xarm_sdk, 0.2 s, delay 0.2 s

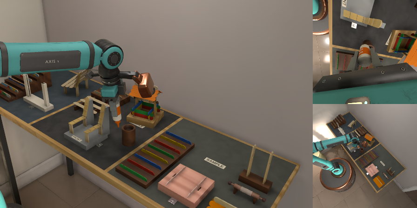R 490 -36 155, 14 2 -99, 79 60 12, 31. Camera -119 -835 735, 63 61 -48, 71 -70 4
arm.set_servo_cartesian([490.4, -36.4, 155.3, 172.9, 4.1, 127.0])
arm.set_gripper_position(241)

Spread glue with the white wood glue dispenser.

arm.set_servo_cartesian([410.6, 0.4, 151.4, 159.4, 11.7, 125.4])
arm.set_gripper_position(209)
